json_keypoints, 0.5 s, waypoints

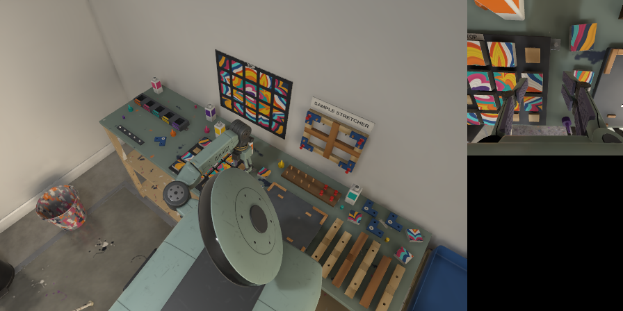R 613 296 82, 0 0 -100, -10 -99 0, 62. Base. Camera -84 -145 1162, 52 36 -77, 53 -85 -4
{"arm": {"points": [612.4, 295.6, 202.4, 617.0, 336.5, 82.4, 608.5, 254.7, 82.4]}, "base": [0.0, 0.0, 0.000]}

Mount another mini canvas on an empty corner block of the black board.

{"arm": {"points": [677.3, 215.3, 194.7, 678.0, 256.6, 74.8, 676.2, 174.4, 74.6]}, "base": [0.0, 0.2, 0.000]}
